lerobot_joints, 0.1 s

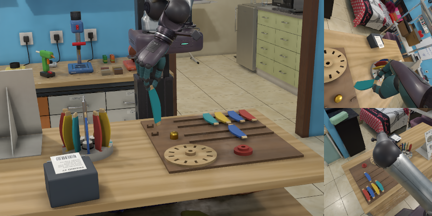R joints -20 56 -43 77 5 43 44, 633 -147 202, -24 -5 -97, 56 -82 -10, 5, tips 15 32 124, 16 59 125, 7 45 65, -11 42 58, -22 41 52. Torso joints 829. Base. Camera 1966 -395 561, -93 20 -30, 21 98 -3
{"j1.pos": -19.8, "j2.pos": 55.9, "j3.pos": -43.4, "j4.pos": 77.1, "j5.pos": 4.9, "j6.pos": 42.9, "j7.pos": 43.6, "grip.pos": 5, "thumb_x.pos": 15.2, "thumb_y.pos": 32.2, "thumb_z.pos": 123.8, "index_x.pos": 15.7, "index_y.pos": 58.9, "index_z.pos": 125.4, "middle_x.pos": 6.9, "middle_y.pos": 44.9, "middle_z.pos": 64.8, "ring_x.pos": -10.5, "ring_y.pos": 42.5, "ring_z.pos": 57.8, "little_x.pos": -21.9, "little_y.pos": 41.2, "little_z.pos": 52.4, "t1.pos": 829.3, "forward.pos": 0.0, "left.pos": 0.0, "turn_left.pos": 0.0}

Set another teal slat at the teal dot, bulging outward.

{"j1.pos": -16.4, "j2.pos": 63.1, "j3.pos": -49.3, "j4.pos": 68.0, "j5.pos": 6.5, "j6.pos": 55.8, "j7.pos": 56.5, "grip.pos": 0, "thumb_x.pos": 15.9, "thumb_y.pos": 38.5, "thumb_z.pos": 121.9, "index_x.pos": 16.6, "index_y.pos": 52.3, "index_z.pos": 123.5, "middle_x.pos": 6.8, "middle_y.pos": 44.9, "middle_z.pos": 64.8, "ring_x.pos": -10.7, "ring_y.pos": 42.7, "ring_z.pos": 57.6, "little_x.pos": -21.2, "little_y.pos": 40.7, "little_z.pos": 52.6, "t1.pos": 829.3, "forward.pos": 0.0, "left.pos": 0.1, "turn_left.pos": 0.0}
